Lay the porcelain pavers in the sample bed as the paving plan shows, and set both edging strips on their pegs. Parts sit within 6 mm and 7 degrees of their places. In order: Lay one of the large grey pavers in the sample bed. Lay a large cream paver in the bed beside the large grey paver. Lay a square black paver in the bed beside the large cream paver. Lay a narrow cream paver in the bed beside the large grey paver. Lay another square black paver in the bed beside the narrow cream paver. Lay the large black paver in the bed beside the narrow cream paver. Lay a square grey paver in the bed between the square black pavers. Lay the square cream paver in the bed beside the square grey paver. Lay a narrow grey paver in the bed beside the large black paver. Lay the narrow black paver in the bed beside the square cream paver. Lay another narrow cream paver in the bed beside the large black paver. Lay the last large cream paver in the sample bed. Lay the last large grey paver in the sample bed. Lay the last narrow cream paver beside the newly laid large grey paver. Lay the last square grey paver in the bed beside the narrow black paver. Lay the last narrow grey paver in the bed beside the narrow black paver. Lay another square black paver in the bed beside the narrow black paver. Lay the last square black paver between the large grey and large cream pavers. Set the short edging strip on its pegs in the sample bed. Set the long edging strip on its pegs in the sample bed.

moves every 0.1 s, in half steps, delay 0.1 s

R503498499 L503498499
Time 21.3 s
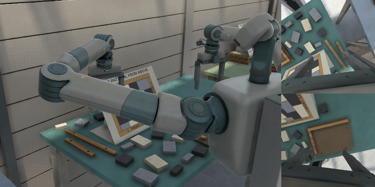C522 R587626598500600500590500543128e669573612 L466628544500600500410500457128e439572464

R503496499 L503496499
R503488499e497492501 L503488499e501490504
R503478499e497482501 L503476499e501480504
R503466499e497468501 L503464499e501466504
R503454497e497458501 L503454497e501456504
R503444499e497450501 L503444499e501448504
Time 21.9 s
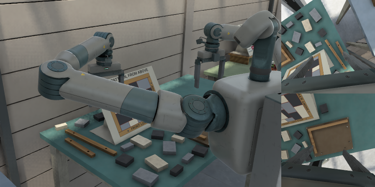C522 R587623598500600500590500543128e669570612 L466625544500600500410500457128e439569464

R503434499e498444499 L503434499e500444506
R503434499e498444499 L503434499e500444506
R503438499e498446499 L503438499e500444506
R503444499e497450501 L503444499e501446504
R503450499e497452501 L503448499e501448504
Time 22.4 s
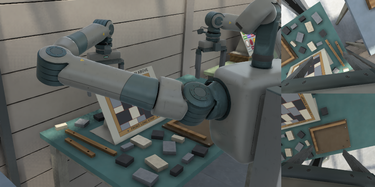C522 R587610598500600500590500543128e669558612 L466612544500600500410500457128e439558464

R503452499e497454501 L503450499e501450504
R503452499e497454501 L503450499e501452504
R503452499e497454501 L503450499e500452506
R503448499e497452501 L503446499e500450506
R503448497e499452502 L503448499e500448506
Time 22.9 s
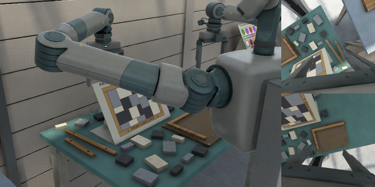C522 R587600598500600500590500543128e669547612 L466602544500600500410500457128e439547464

R503444497e497450501 L503444499e501448504
R503446497e497452501 L505448497e501450504
R503448499e497452501 L505448497e501450504
R503448499e497452501 L503448497e500450506
R503448499e499450502 L503446499e500448506
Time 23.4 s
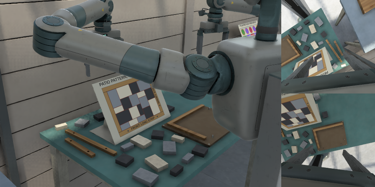C522 R587589598500600500590500543128e669537612 L466591544500600500410500457128e439536464

R503448499e499450502 L503444499e500446506
R503446499e499448502 L503444499e500446506
R504442499e497446501 L503442499e500444506
R504440499e497446501 L503442499e501442504
R503442499e497446501 L503442499e501442504
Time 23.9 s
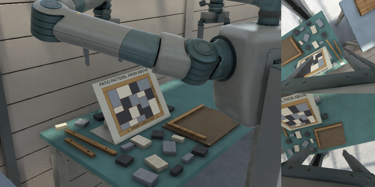C522 R587578598500600500590500543128e669525612 L466579544500600500410500457128e439525464

R503446497e497448501 L503444499e501444504
R503452497e497450501 L503448499e500448506
R503460499e499456502 L503458499e498454506
R503470499e499470502 L505470497e498466506
hold
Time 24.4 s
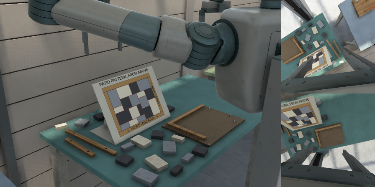C522 R587567598500600500590500543128e669514612 L465568544500600500410500457128e439514464

hold
L503496499
hold
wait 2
B502498499
B507490497
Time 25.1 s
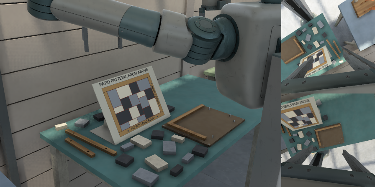C522 R587565598500600500590500543128e669512612 L466567544500600500410500457128e439511464

B514477493
B522464489
B529455486
B533449484
B534446483
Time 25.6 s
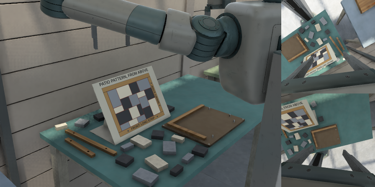C522 R598565610501600500592499540128e682512623 L475567560501600500408501460128e447511483

B533447484
B530453486
B524462488
B517473491
B509486495
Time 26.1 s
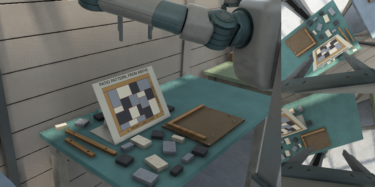C522 R623565637500600499594500535128e706511644 L498566593500600499406500465128e464511515

hold
hold
hold
hold
hold
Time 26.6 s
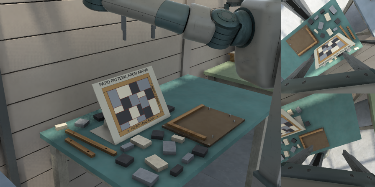C522 R625565639500600500594500535128e709511647 L500567596500600500406500465128e467511519

hold
hold
hold
hold
hold
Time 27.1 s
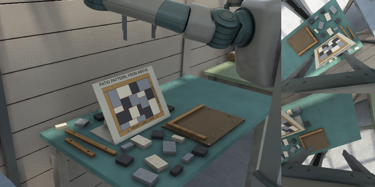C522 R626565640500600500594500534128e709512647 L501567598500600500406500466128e467511520

hold
hold
L505514483498496499460
L508534461496490499460
L511560432494484498460
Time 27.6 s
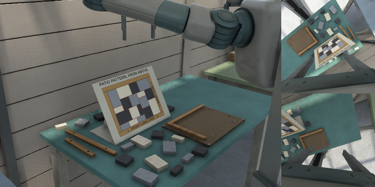C522 R626565640500600500594500534128e709512647 L501567597500600500406500465124e467512519

L511576413494480498480
L512586401495478496500
L514590397493478496500
L514590397493476496500
L515592398491476495500
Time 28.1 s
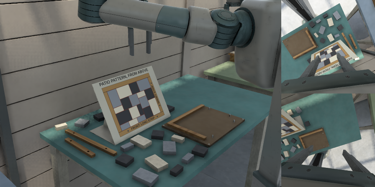C522 R626565639500600500594500534128e709512647 L502583580502600496412500452073e464522506

L515592400493476496500
L515592398493476496500
L515590398493476496500
L515590398494476494500
L515590398494476494500
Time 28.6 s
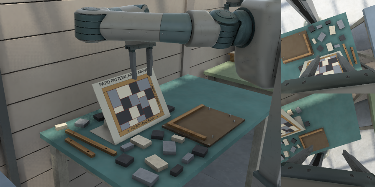C522 R626565640500600500594500534128e709512647 L505603558507599492422500438073e464534487

L515592400494476494500
L515592400494476494500e535538404
L513592399494478494500
L513590399495478494500
L511592399495478494500
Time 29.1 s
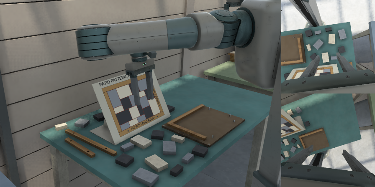C522 R626565640500600500594500534128e709512647 L507623537513598489434500425073e470543466

L511592399497484497500
L509592400e536486432
L507592399e528470450
L505592399e518458468
L503592398e507454483
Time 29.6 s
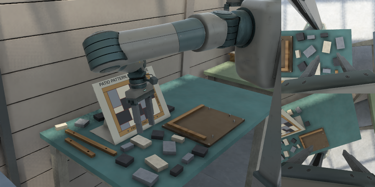C522 R626565639500600500594500534128e709512647 L509643516517598488442500418073e479544448

L502590400e499452504
L499584403e487456521
L500576412e480470536
L500560433e480486536
L500548454e479494533
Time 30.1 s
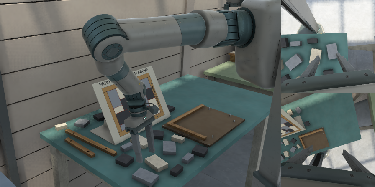C522 R626565639500600500594500534128e709512647 L508662496517598488442500419073e478534448

L500528475
L502512488
hold
hold
hold
